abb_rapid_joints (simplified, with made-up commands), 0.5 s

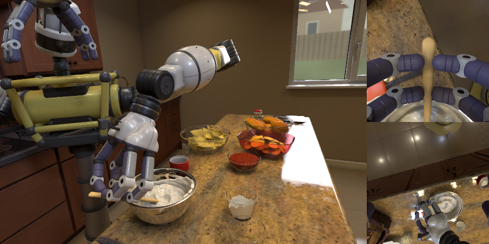R joints 145 -2 -93 67 -37 105 124, 449 129 523, 0 0 -100, -67 74 0, 202, tips 29 -117 235, 29 116 235, -29 116 235, -29 -116 235. L joints -47 124 50 113 -64 47 -100, 707 293 133, 31 -44 -84, -82 -58 0, 10, tips 29 18 210, 29 -18 210, -29 -18 210, -29 19 210. Torso joints 593. Camera 1236 432 471, -96 13 -26, 15 99 -6
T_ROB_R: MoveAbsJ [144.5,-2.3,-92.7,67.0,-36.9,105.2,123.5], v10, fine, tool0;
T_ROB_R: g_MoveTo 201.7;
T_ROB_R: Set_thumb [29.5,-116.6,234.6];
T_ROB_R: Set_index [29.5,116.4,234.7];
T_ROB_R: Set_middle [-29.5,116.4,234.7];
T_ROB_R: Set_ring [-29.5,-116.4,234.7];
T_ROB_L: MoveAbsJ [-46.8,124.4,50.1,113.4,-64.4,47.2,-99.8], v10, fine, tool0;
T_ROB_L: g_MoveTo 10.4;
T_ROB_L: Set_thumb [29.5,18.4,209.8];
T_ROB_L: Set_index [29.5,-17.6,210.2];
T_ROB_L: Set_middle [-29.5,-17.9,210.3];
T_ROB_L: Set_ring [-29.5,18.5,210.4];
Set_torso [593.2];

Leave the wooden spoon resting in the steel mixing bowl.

T_ROB_R: Set_thumb [29.5,-116.6,234.7];
T_ROB_R: Set_index [29.5,116.3,234.7];
T_ROB_R: Set_middle [-29.5,116.3,234.7];
T_ROB_R: Set_ring [-29.5,-116.3,234.7];
T_ROB_L: MoveAbsJ [-44.8,123.0,50.4,113.5,-63.1,49.6,-100.7], v50, fine, tool0;
T_ROB_L: g_MoveTo 62.9;
T_ROB_L: Set_thumb [29.5,46.7,225.6];
T_ROB_L: Set_index [29.5,-52.4,232.7];
T_ROB_L: Set_middle [-29.5,-52.6,232.6];
T_ROB_L: Set_ring [-29.5,49.6,231.2];
